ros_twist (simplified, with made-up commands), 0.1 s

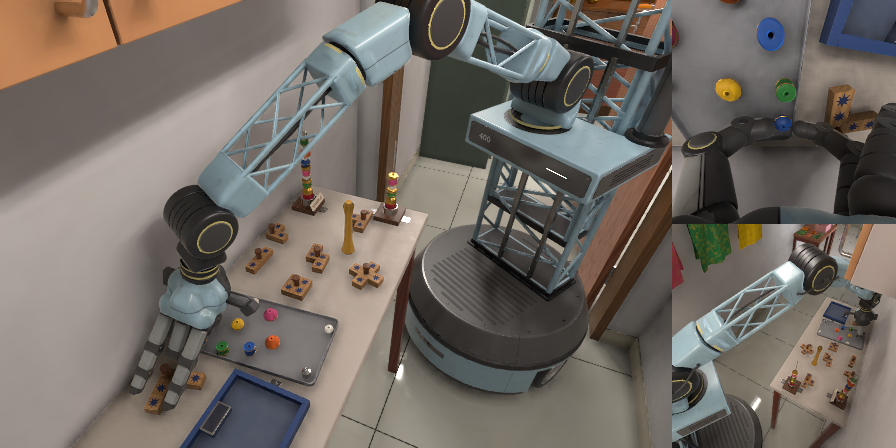R 985 23 708, 21 -8 -97, 78 62 12, 21, tips 0 -24 158, 30 123 159, 0 21 160, -30 123 159. Base. Camera 1022 551 1357, -42 -65 -63, -84 55 -1

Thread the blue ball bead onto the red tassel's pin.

twist: {linear: {x: 0.000, y: 0.000, z: 0.000}, angular: {x: 0.00, y: 0.00, z: 0.00}}
gripper: {position: 0.017}
thumb: {thumb_x: 0.000, thumb_y: 0.040, thumb_z: 0.006}
index: {index_x: 0.000, index_y: -0.009, index_z: 0.002}
middle: {middle_x: 0.000, middle_y: -0.033, middle_z: 0.010}
ring: {ring_x: 0.000, ring_y: 0.000, ring_z: 0.000}
cmd_vel: {linear: {x: 0.000, y: 0.000}, angular: {z: 0.00}}
